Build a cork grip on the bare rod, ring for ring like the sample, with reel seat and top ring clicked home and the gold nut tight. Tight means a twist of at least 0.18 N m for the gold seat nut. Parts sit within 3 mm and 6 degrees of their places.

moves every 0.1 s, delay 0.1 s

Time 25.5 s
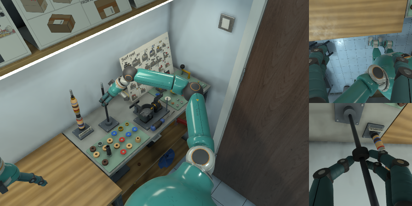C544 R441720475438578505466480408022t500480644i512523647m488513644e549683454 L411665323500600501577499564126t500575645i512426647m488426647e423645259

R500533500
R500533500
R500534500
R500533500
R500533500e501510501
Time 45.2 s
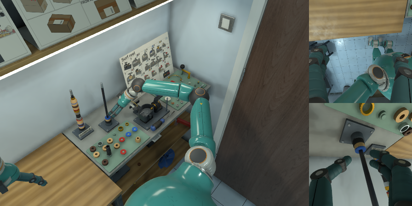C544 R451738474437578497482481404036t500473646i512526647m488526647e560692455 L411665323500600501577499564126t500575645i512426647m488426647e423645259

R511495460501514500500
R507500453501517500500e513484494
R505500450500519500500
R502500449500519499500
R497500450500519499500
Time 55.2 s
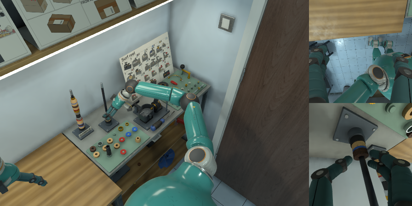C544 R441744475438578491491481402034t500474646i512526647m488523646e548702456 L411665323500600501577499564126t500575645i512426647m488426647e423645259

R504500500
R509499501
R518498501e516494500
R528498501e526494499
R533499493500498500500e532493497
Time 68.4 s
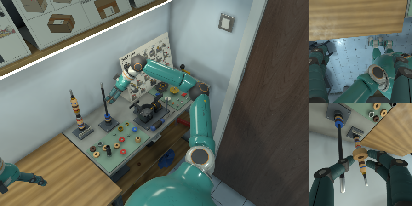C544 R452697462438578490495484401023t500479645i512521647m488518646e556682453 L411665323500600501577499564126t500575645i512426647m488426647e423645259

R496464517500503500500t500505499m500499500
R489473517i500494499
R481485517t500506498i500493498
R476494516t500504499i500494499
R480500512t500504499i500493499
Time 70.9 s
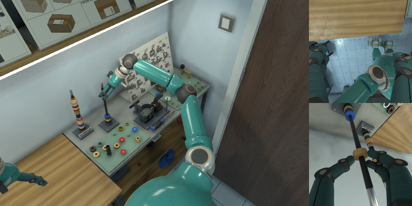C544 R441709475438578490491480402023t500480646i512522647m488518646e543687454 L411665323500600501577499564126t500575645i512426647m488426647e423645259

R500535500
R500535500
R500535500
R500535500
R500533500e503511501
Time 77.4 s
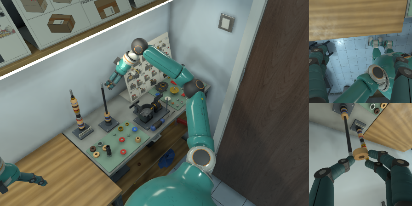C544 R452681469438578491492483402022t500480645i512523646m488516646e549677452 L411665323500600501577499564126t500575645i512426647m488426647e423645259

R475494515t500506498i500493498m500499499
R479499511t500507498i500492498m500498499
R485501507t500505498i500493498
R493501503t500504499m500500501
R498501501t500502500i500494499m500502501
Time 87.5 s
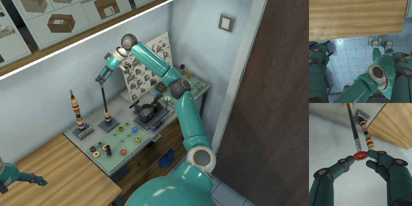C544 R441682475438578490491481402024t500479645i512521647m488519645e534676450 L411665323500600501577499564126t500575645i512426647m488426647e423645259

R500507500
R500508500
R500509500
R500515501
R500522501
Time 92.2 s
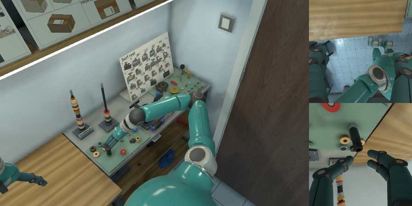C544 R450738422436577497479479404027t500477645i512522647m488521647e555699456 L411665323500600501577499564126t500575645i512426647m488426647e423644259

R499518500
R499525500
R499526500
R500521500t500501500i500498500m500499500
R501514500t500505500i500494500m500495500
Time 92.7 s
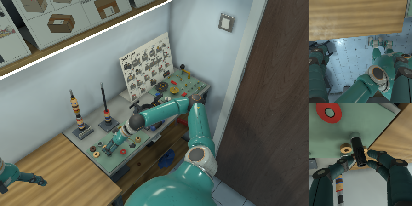C544 R449748422436577497479479404027t500477645i512522647m488521647e555705456 L411665323500600501577499564126t500575645i512426647m488426647e423645259

R500507499
R500502499t500505500i500494500m500495500
R500501500t500501500i500499500m500499500
Rt500503498i500497498m500498499
hold
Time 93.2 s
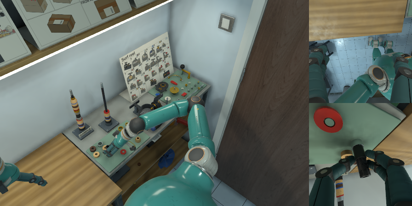C544 R450752422436577497479479404018t500481646i512517647m488516647e555707456 L411665323500600501577499564126t500575645i512426647m488426647e423644259

Rt500505498i500495498m500497499
R500497500t500504500i500495499
R500492500
R500483501
R500475503501501499500
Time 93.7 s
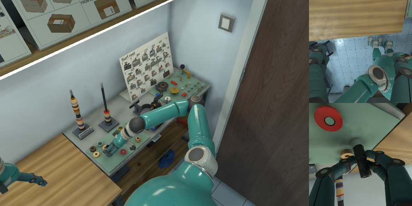C544 R450751422436577497479479405016t500483645i512517647m488514646e555706456 L411665323500600501577499564126t500575645i512426647m488426647e423644259

R501468509t500504498i500494498
R502462517500501500500
R502458523
R502457526e508476497
R503456527
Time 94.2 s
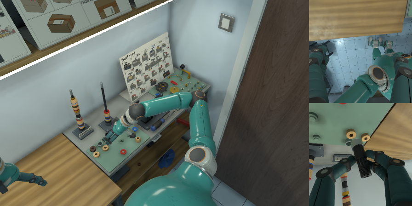C544 R450732429436577499478480405015t500483645i512517647m488514646e557696455 L411665323500600501577499564126t500575645i512426647m488426647e423644259

R503456527500501500500
R503458526
R502457527500501500500
R502457527
R502457527500501500500
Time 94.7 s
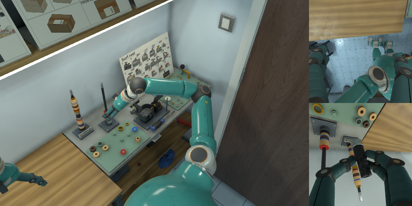C544 R451708444436577499476480405015t500483645i512517647m488514646e559687454 L411665323500600501577499564126t500575645i512426647m488426647e423644258

R502456527
R503457526500501500500
R502458526e487482496
R501460526500501500500
R497467525
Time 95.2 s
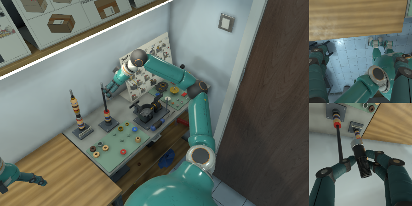C544 R452684459436577499475479405015t500483645i512517647m488514646e553679453 L411665323500600501577499564126t500575645i512426647m488426647e423644259

R490475524
R484486523
R479494521
R480499516
R486502510
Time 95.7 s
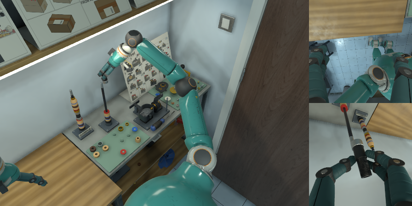C544 R446672472437577500475479405015t500483645i512517647m488514646e538672450 L411665323500600501577499564126t500575645i512426647m488426647e423644259

R493501506
R497501503
hold
hold
hold
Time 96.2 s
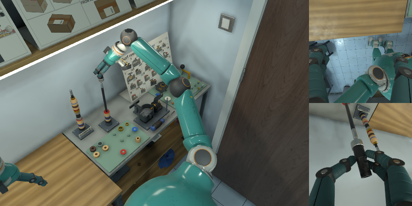C544 R441673475437577500475479405015t500483645i512517647m488514646e533672449 L411665323500600501577499564126t500575645i512426647m488426647e423644259

R499502500498500500500
R498505501497500500500
R498506500498500500500
R499505500
R500505500
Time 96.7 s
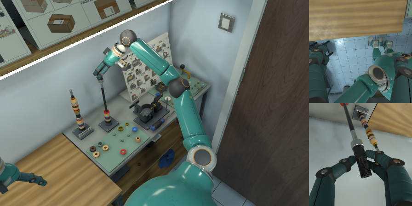C544 R441675475437577498475477406015t500483645i512517647m488514646e533673449 L411665323500600501577499564126t500575645i512426647m488426647e423644259

R500505500
R500506500
R500508500
R500512500
R501516500e509507504
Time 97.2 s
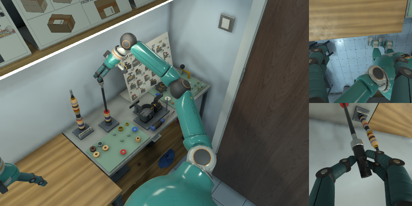C544 R441679475437577498475477406015t500483645i512517647m488514646e534675450 L411665323500600501577499564126t500575645i512426647m488426647e423644259

R501520501e512510504
R500521500e510512504
R500514500e504509503
R500504500e501503501
Re500500500
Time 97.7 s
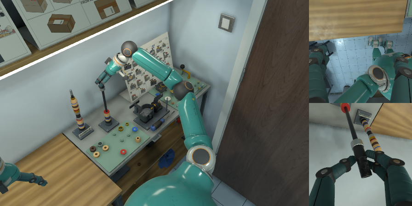C544 R441687475436577498475477406015t500483645i512517647m488514646e538680452 L411665323500600501577499564126t500575645i512426647m488426647e423645259

hold
R500501500t500506499i500492498m500497500
R500506500t500514495i500486495m500491497
R500511500t500522489i500479491m500485493
R500520500t500523489i500478491m500486494
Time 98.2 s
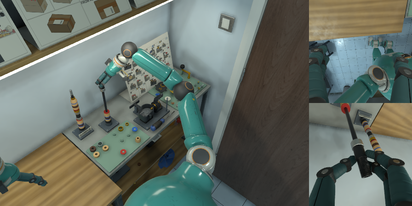C544 R441689475437577498475477406012t500485645i512517647m488510645e539681452 L411665323500600501577499564126t500575645i512426647m488426647e423644259

R500529500t500518491i500479492m500492497
R501534500t500516493i500480493m500496499e512515504
R501535500e513515503
R501537500t500513494i500482493m500498499e512516503
R501537500t500514494i500483493
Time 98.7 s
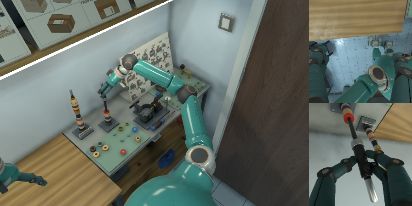C544 R441706475437577498475477406009t500486644i512516647m488507644e543688455 L411665323500600501577499564126t500575645i512426647m488426647e423644259

R501535500t500513495i500485495
R501534499t500512495i500484494m500498499
R500528499t500511495
R500520500t500515494i500482493m500496499
R501512500t500523488i500475489m500489495
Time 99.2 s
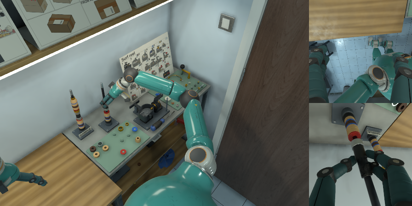C544 R441724475437577498475476406010t500485645i512516647m488508644e547697456 L411665323500600501577499564126t500575645i512426647m488426647e423645259

R501506500t500520490i500478490m500492496
R501505500i500477490
R501506500t500522489i500475489m500491496
R501507500t500524487i500473487m500490495
R501510499t500525486i500472487m500488495
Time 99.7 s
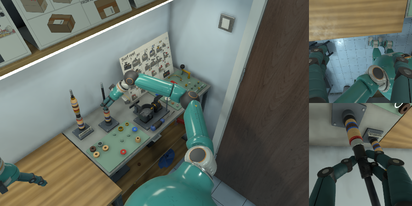C544 R440726475436577498475476406008t500487644i512516647m488507644e548699456 L411665323500600501577499564126t500575645i512426647m488426647e423645259

R501512499t500526486i500471486
R501514500
R502515499
R502515499t500525486i500474489m500488494
hold
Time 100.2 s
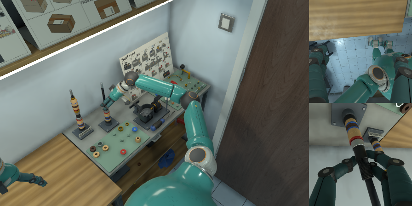C544 R440727475435576498475477406005t500489643i512516646m488504643e548700456 L411665323500600501577499564126t500575645i512426647m488426647e423645259

hold
hold
R503508498
R503503498
R503498498
R503494498
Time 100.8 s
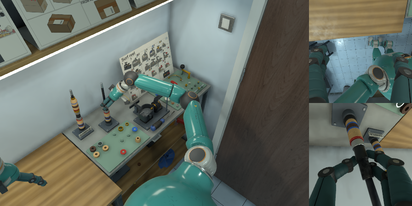C544 R440727475436577498475477406004t500489643i512517647m488503643e548699456 L410666323500600501577499564126t500575645i512426647m488426647e423645259

R503494498
R503494498
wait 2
R503497498t500513494i500486495m500495497
R503499498t500501500i500499500m500499500
R503500498t500499500i500501500m500501500
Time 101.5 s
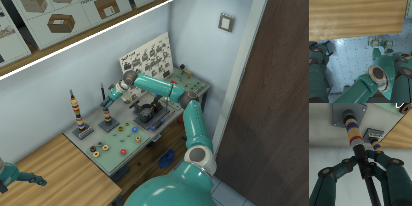C544 R440727475437577498475477406005t500488644i512517647m488504643e547699456 L410665323500600501577499564126t500575645i512426647m488426647e423645259

Rt500498500i500503500m500502500
R502500499t500498499i500504499m500503499
R503500499t500492500i500508500m500513501e502496500
R508499499t500486501i500507500m500521502
R515498498t500486501i500505500m500524503
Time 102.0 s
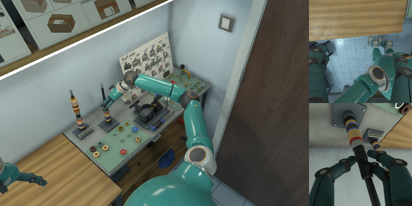C544 R441727475437577498475476406019t500481644i512523647m488511644e548699456 L411665323500600501577499564126t500575645i512426647m488426647e423644259

R524498497t500494501m500520501
R528499493t500501500i500499499m500507501
R522504482m500497500
R512510471501499500500m500492500
R503516461502498500500t500501500i500499500
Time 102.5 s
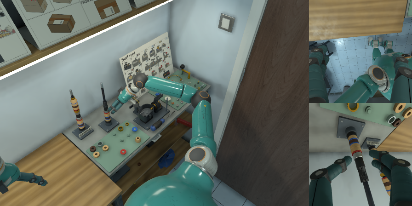C544 R453728469436577498475477406036t500474645i512525646m488529646e561698455 L411665323500600501577499564126t500575645i512426647m488426647e423644259

R497519455502498500500m500496500
R488521458502499499500e491504502
R479521465502499499500e480507504
R474520474501498500500e473510503
R473517481501498500500
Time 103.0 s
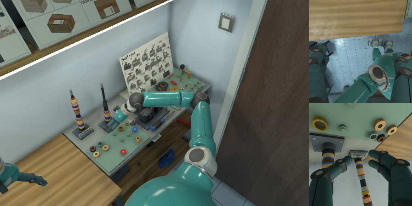C544 R447739448437578500477481405033t500475645i512524646m488524646e560700455 L411665323500600501577499564126t500575645i512426647m488426647e423645259

R476520481
R479522480
R486516484
R493510489
R497505494
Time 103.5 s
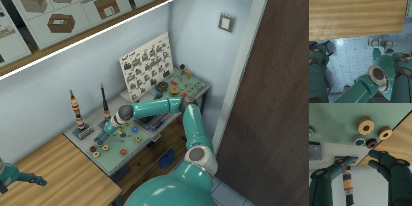C544 R437748438437578499478481404033t500475645i512524646m488524646e547707456 L411665323500600501577499564126t500575645i512426647m488426647e423644259

hold
hold
hold
R500503500e500506501 Le501505503
R500508501
R499512501
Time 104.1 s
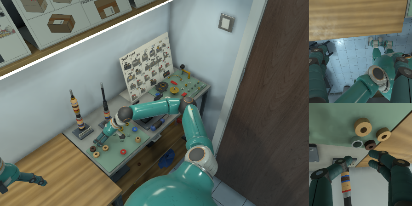C544 R436750437437578499478481404033t500475645i512524646m488524646e546708456 L411665323500600501577499564126t500575645i512426647m488426647e423645259

R498512501
R500515499
R500512500t500503500i500496500m500497500
R500508500t500504500i500495500m500496500
R500504500
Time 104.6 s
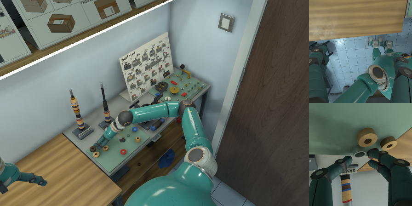C544 R436756437437578499478481404032t500475645i512524646m488524646e545713455 L411665323500600501577499564126t500575645i512426647m488426647e423645259

R500502500t500504500i500495500m500496500
Rt500504500i500496500m500496500
Rm500496500
Rt500501500i500498499m500499500
R500499500t500504498i500496498m500499499
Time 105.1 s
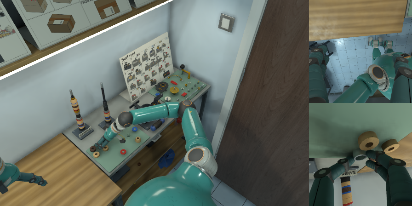C544 R436758437437578499478481404021t500480645i512519647m488517646e545713455 L411665323500600501577499564126t500575645i512426647m488426647e423645259

R500495500
R500488500t500505498i500494498m500498499
R501479502501499500500i500494499m500498500
R502471504500498500500
R505462509500498500500
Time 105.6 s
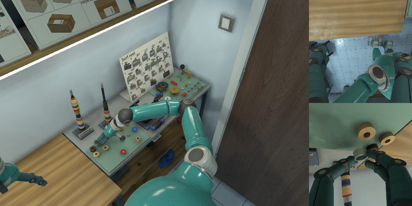C544 R436751438437578499479482404019t500481644i512519647m488516645e546711456 L411665323500600501577499564126t500575645i512426647m488426647e423645259

R509456515500498500500
R511453519500498500500
R512453520500497500500e509475499
R512452520500497500500
R512451520499498500500
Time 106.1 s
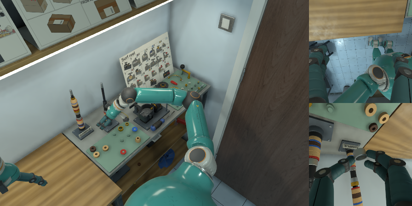C544 R441726447437577496484482403019t500481644i512519647m488515645e550699456 L411665323500600501577499564126t500575645i512426647m488426647e423645259

R512454520499498500500
R511453520500497500500
R511453519500497500500
R511452519500498500500
R512453520500498500500
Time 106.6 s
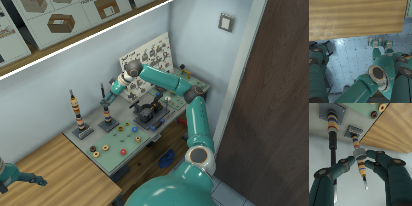C544 R448699458437577493488481402019t500481644i512519647m488515645e551689455 L411665323500600501577499564126t500575645i512426647m488426647e423645259

R510456520500498500500e490477495
R503463520e483479495
R495471521501499500500e476484495
R485483521e470487495
R479495520e470491494
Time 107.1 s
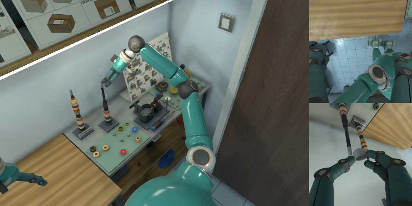C544 R449679469437577491492482402019t500481644i512519647m488515645e543679452 L411665323500600501577499564126t500575645i512426647m488426647e423645259

R481500514
R487501509500501500500
R494501505
Rt500503500i500493498
hold
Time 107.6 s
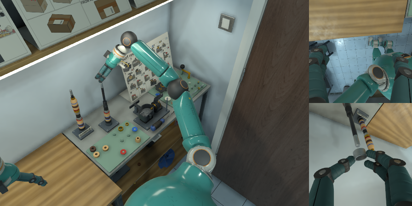C544 R441679475437578491491481402019t500481644i512519647m488515645e532676450 L411665323500600501577499564126t500575645i512426647m488426647e423645259

hold
R499505500498500499500
R499511501495500498500t500505499m500499500
R499515501
R500517500
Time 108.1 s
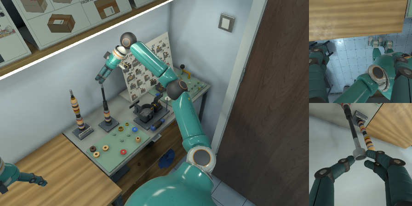C544 R441682475439578488491478403019t500481645i512518647m488514645e531677450 L411665323500600501577499564126t500575645i512426647m488426647e423645259

R501523500499500500500
R500528500
R500533500
R500536500
R500536500e514517505
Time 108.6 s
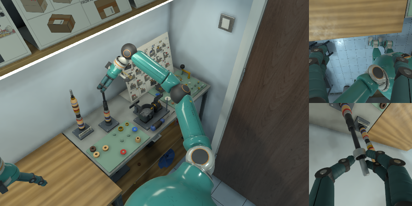C544 R441697475439578487491477403018t500481646i512518647m488514645e535685453 L411665323500600501577499564126t500575645i512426647m488426647e423645259

R500533500
R501524500
R500515500
R500507500
hold
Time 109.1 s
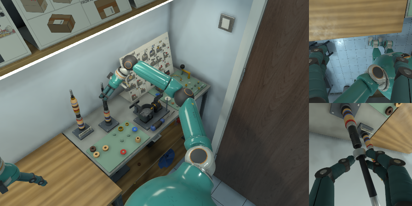C544 R441710475439578487491476403018t500481646i512518647m488514645e540693455 L411665323500600501577499564126t500575645i512426647m488426647e423645259

R500500500
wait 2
R500501499502500500500
R501503499504500500500
R501504499
R500505500
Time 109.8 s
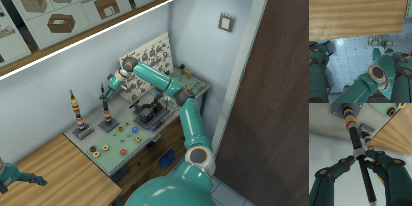C544 R441711475439578490491480402018t500481646i512518647m488514645e542694455 L411665323500600501577499564126t500575645i512426647m488426647e423645259

R500506500
R500506500
R500505501
R500505500
R500506500
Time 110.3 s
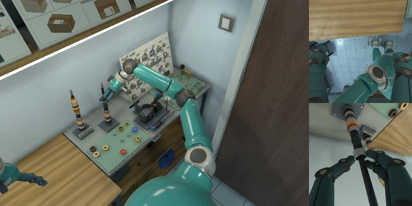C544 R441714475439578490491480402018t500481646i512518647m488514645e542695455 L411665323500600501577499564126t500575645i512426647m488426647e423645259

R500506500
R500506500
R500506500
R500505500
R500505500
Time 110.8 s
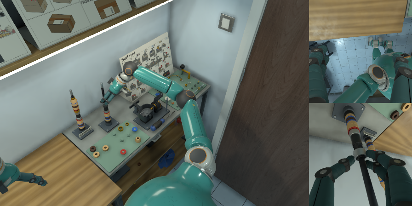C544 R441718475439578490491480402018t500481646i512518647m488514645e543697456 L411665323500600501577499564126t500575645i512426647m488426647e423645259

R500505500
R500506500t500504499i500495498
R500506500t500501500i500498500
R500505500t500499500i500501500m500501500
R500503500t500498500i500502500m500502500
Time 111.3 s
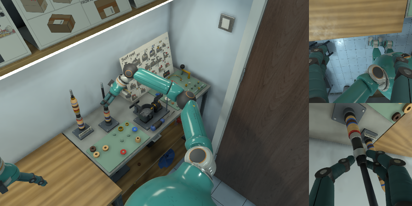C544 R441721475439578490491480402019t500480646i512519647m488514645e544698456 L411665323500600501577499564126t500575645i512426647m488426647e423645259

Rt500496500i500503500m500504500
Rt500495500i500504500m500505500
Rt500494500i500506500m500509501
Rm500508501
Rm500507501
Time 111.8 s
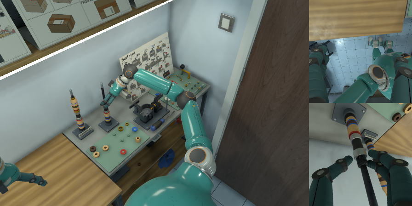C544 R441721475439578490491480402031t500474646i512524647m488521646e544699456 L411665323500600501577499564126t500575645i512426647m488426647e423645259

Ri500501499
hold
hold
R502500500
R507499501
R514499501
